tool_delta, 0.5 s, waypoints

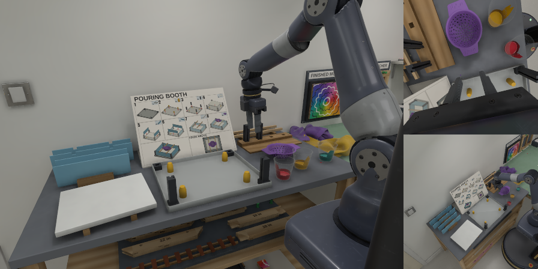R 193 298 895, 9 100 3, 35 0 -94, 42. Base. Camera 443, -1 34 94, 100 4 0

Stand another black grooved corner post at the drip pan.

R557345525500489500500 B500500500
